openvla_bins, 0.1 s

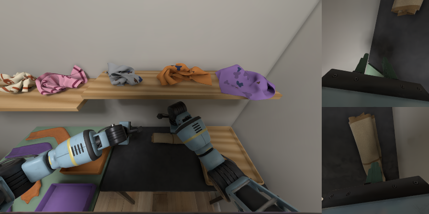R 74 154 659, -1 67 75, 3 -75 67, 0. L -186 144 644, -2 14 99, 0 99 -14, 40. Base. Head 0 42. Camera 621, 0 -74 -67

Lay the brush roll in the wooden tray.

133 129 129 126 128 128 93 133 129 129 121 128 128 185 128 128 128 128 128
